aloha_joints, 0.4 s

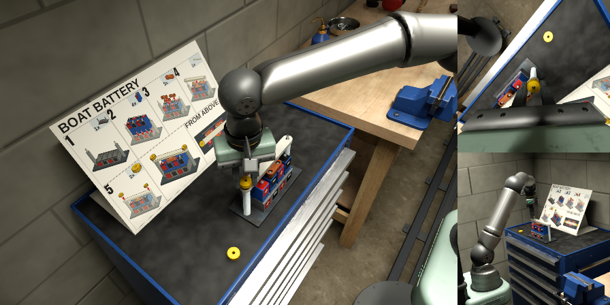R joints 0 34 48 79 -25 78 -91, 524 289 1089, 0 0 -100, 65 76 0, 25. Torso joints 504. Camera 269 608 1603, 47 -51 -72, -78 -63 -7
[-0.006, 0.598, 0.840, 1.376, -0.444, 1.358, -1.582, 0.23, 0.504]

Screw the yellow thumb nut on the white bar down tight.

[-0.112, 0.544, 0.653, 1.382, -0.332, 1.318, -0.697, 0.00, 0.505]
